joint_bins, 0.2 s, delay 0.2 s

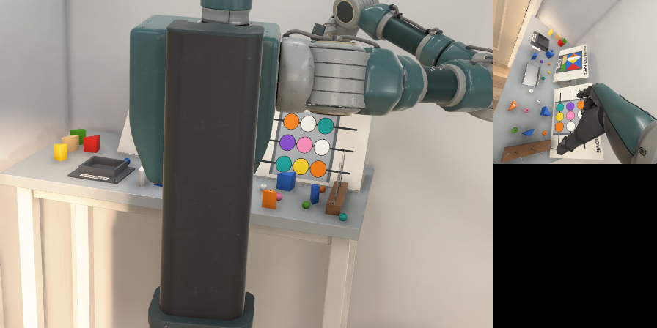R joints 77 60 -63 112 81 -69 -4, 540 -160 254, 15 -10 -98, 63 78 1, 72, tips 15 -12 123, 16 105 124, 6 44 74, -10 40 66, -22 39 60. Torso joints 727. Base. Camera -975 -83 606, 94 3 -33, 6 -100 6

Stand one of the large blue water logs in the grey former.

129 129 129 128 134 127 136 190 128 128 128 128 128 128 128 128 128 128 128 128 128 128 128 128 128 128 128
